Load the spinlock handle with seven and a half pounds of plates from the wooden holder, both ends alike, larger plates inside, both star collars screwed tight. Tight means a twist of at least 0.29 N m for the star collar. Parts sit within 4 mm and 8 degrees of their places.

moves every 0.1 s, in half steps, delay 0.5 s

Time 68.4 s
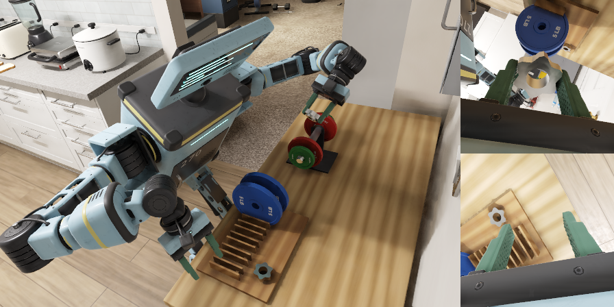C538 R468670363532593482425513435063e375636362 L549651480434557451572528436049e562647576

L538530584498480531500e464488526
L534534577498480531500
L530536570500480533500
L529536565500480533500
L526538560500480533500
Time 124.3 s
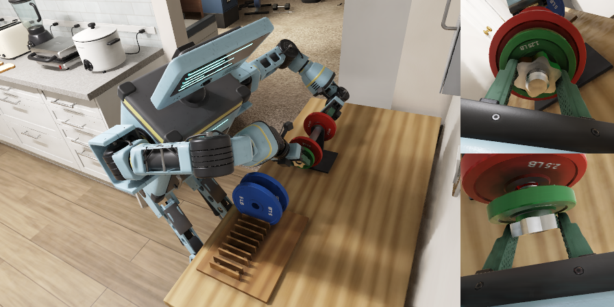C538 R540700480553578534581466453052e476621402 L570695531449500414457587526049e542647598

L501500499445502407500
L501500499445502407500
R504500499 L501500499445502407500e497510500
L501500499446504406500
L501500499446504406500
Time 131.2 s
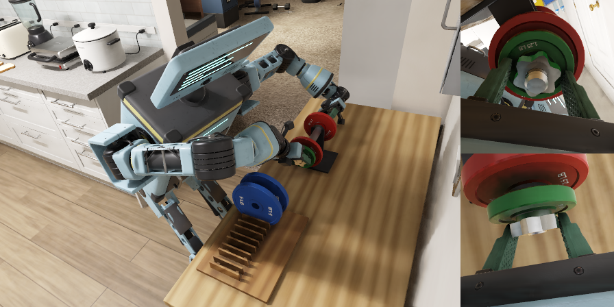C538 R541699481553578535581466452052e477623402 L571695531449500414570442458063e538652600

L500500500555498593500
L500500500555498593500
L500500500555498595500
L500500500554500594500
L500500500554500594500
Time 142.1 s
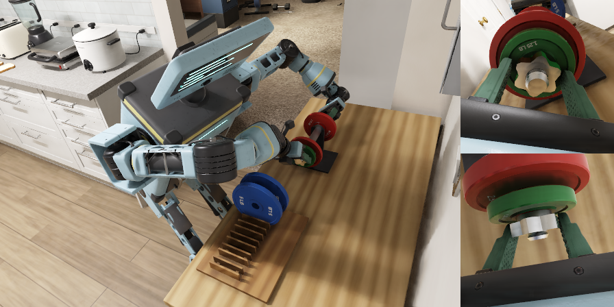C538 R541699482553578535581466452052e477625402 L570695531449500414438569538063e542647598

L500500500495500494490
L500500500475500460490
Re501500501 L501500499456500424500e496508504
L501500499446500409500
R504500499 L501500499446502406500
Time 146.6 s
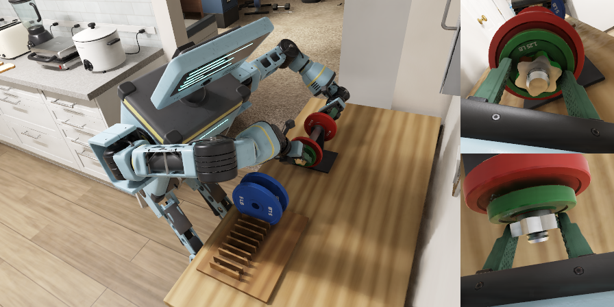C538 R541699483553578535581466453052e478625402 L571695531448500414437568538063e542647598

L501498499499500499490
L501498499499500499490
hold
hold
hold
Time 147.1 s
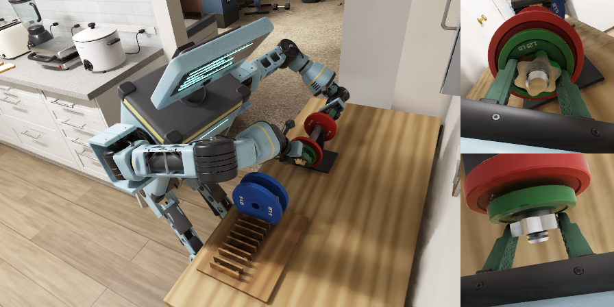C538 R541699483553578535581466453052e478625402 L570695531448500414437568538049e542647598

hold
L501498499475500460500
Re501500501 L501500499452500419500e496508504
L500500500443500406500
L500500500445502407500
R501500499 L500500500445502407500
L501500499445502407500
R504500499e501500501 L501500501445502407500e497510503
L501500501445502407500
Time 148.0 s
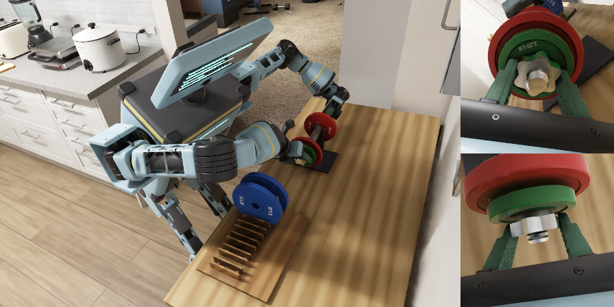C538 R541699483553578535581466453052e478625402 L570695531449501414470593519049e541647598

L500500500445502407500
L500500500445502407500
R503500497 L501500499445504407500e499510499
L500500500446504406500
L500500500446504406500
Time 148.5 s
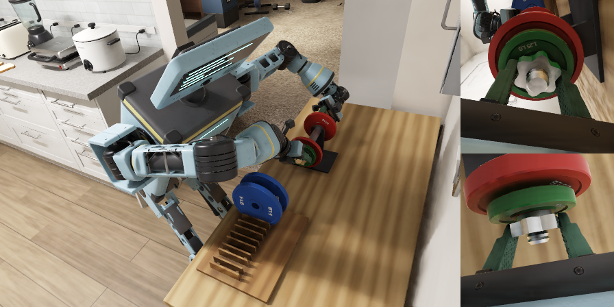C538 R542699483553578535581466452052e478625403 L570695531449501414555578469049e540649599

L500500500447504408500e497512500
L500500500451504415500
R503500497 L501500501459504427515
L501500501478504458500
L500500500494502487500
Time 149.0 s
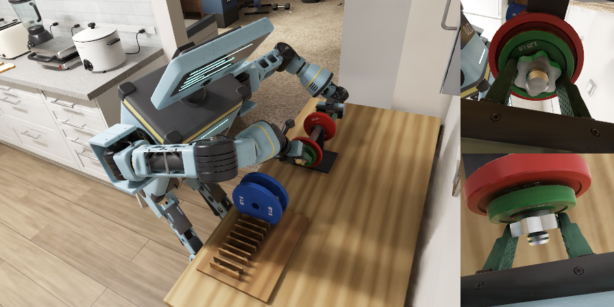C538 R542699484553578535581466452052e478625403 L570695531450500413586484451049e539651600

hold
L500502500504500507500
L500500500525500540500
L501500499544500576500e503494497
L501500499553500592500
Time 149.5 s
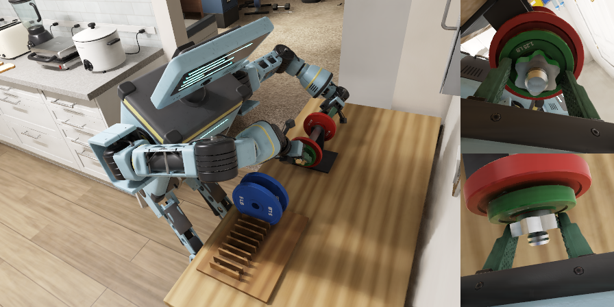C538 R542699484553578535581466452052e478625403 L571695531449500414556424467064e538653601

L500500500554500594500
L499500499555498595500
L499500499555498593500
L500500500554500594500e501496499
L500500500554500594500
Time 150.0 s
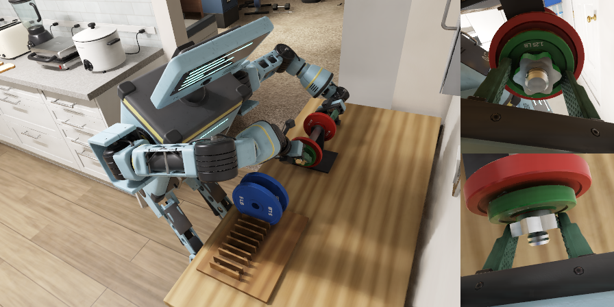C538 R542699484553578535581466452052e478625403 L571695531449500414579460453064e538652600

L500500500554498594500
L500500500555498593500
L500500500555500593500
L501500499555500595500
L501500499555498595500e500500497
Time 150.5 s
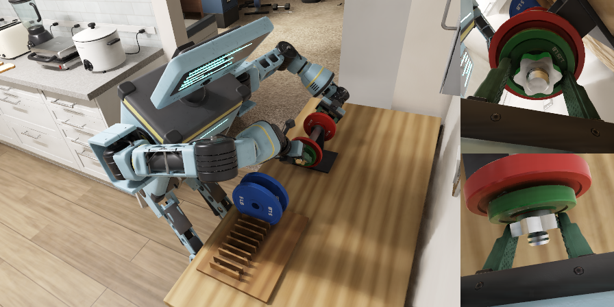C538 R542699484553578535581466452052e478625403 L570695531449500414569559459064e540649599

L500500500554498591500
L500500500549498585500
L500500500541500573500
L500500500524500543500
L501500499509500513500
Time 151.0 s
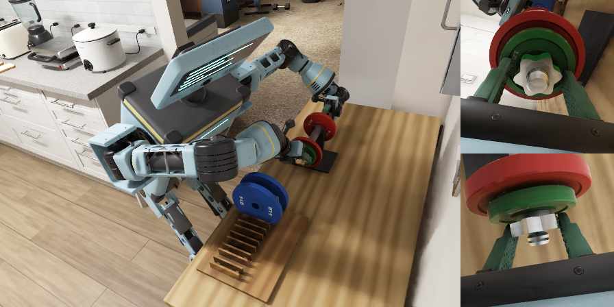C538 R542699484553578535581466452052e478625403 L570695531449500414490599506064e542647598

L500500500
L500500500500500500460
L500500500500500500460
L500500500500500500460
L500500500500500500460
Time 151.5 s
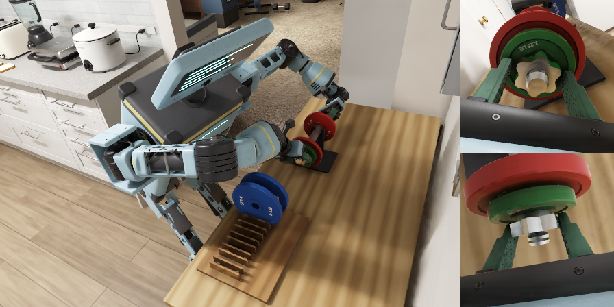C538 R542699484553578535581466452052e478625403 L570695531449500414437568537064e542647598

L500500500500500500490
L500500500500500500490
L500500500500500500490
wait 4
L500500500477500459500
L500500500452502419500
Re501500501 L500500500446502406500e496510504
L501500499446502406500
L501500499446502406500
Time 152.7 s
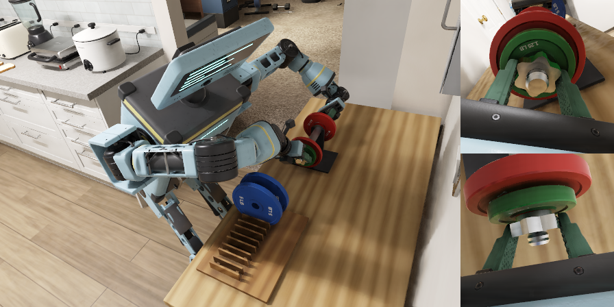C538 R542699484553578535581466452052e478625403 L570695531449500414437568538049e542646598

R503500497 L503500500445500407500
L503500500445502407500
Re500498500 L503498500449502412500e494510502
L503498500465500443500
L503498500482500473500
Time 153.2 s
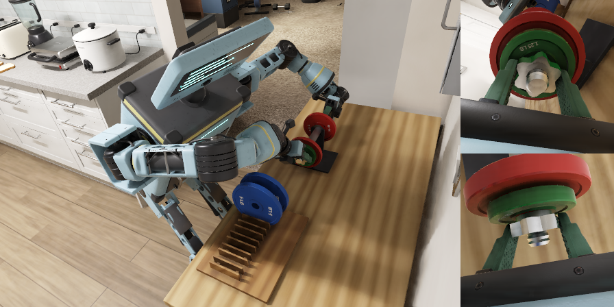C538 R542699484553578535581466452052e478625403 L570695531449500414496600503049e541648599

L501498499494500490500
hold
hold
L501498499491500484500
L501498499485500474500
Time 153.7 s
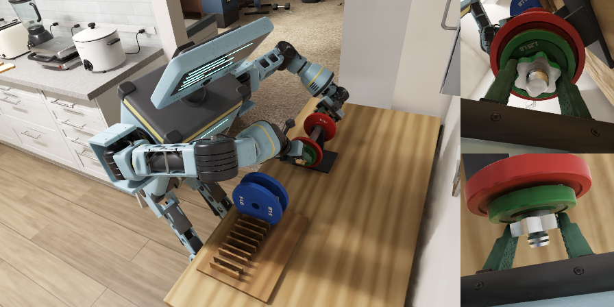C538 R542699484553577534581466452052e478625403 L570696531449501414565566462049e540649599

L503498500487500479500e504494499
hold
hold
hold
R502502496503502503514 L504494499496500496516
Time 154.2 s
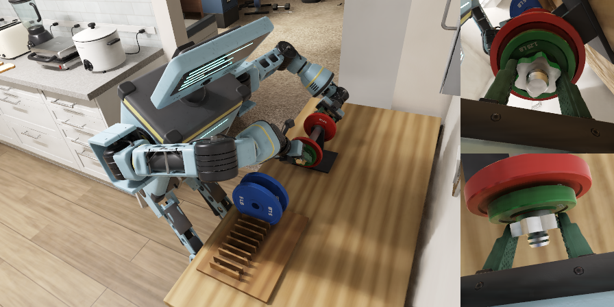C538 R542699484554577534581464453052e478625403 L570696531449500414569561460050e540649599

hold
L501498499
hold
R494498500 L501496501499500499500
R490492495 L506490500
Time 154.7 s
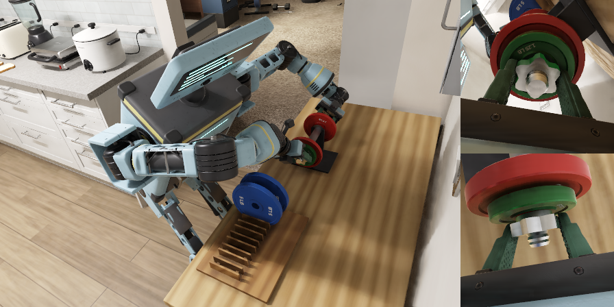C538 R542699484554577534581464453052e478625403 L570696531449501414572554457051e540649599

R485484486 L514480498
R477476477 L523466499
R471462480 L529454496
R468450491 L532444491
R467438502 L533436486
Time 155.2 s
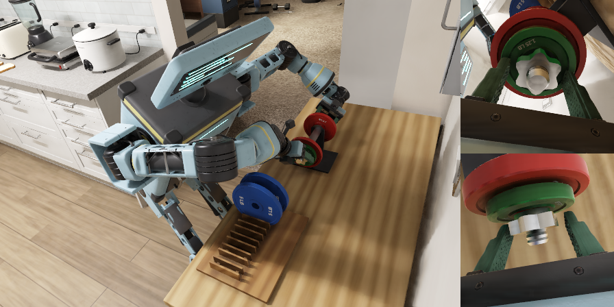C538 R542699483553577534581466452066e478625402 L571695531449500414574551456067e541649599

R468432512 L532430485
R472434517 L529434485
R475444514 L525442486
R482460510 L519458488
R490476506 L512476492
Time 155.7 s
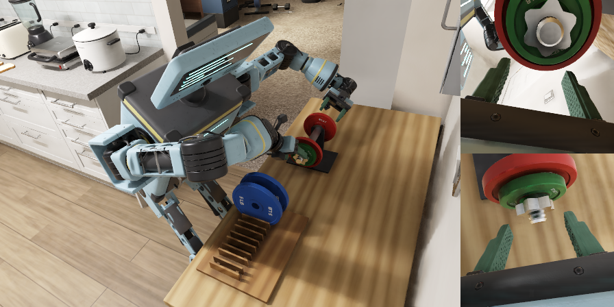C538 R534689479553577534581466452066e472618397 L578683529449500414574551456067e541648599

R496488504 L504488496
hold
L500500500
R500500500
hold
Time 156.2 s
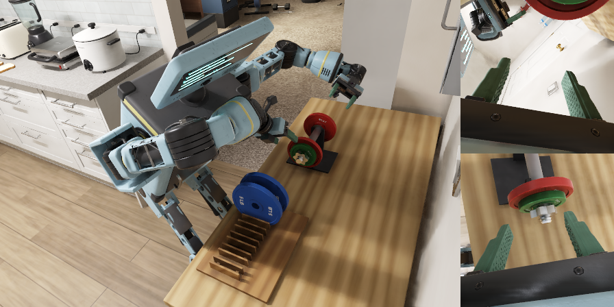C538 R528674482553577534581466452066e467607397 L584668526448500414574551456067e542647598

hold
hold
hold
hold
hold
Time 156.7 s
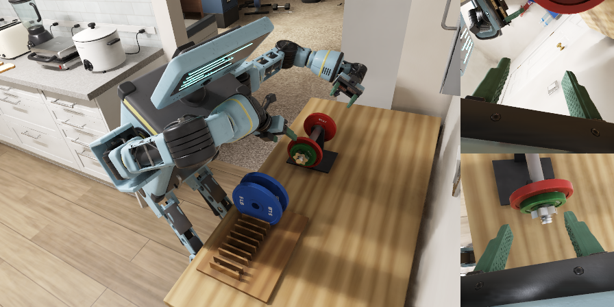C538 R527673483553577534581466452066e466606397 L585667525449500414574551456067e543647598

hold
hold
hold
hold
hold
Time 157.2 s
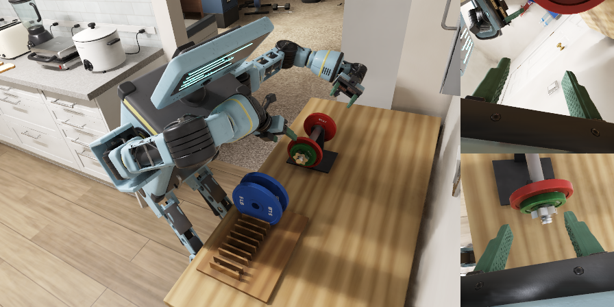C538 R527673483553577534581466452066e466606397 L585667525449500414574551456067e543647597

done
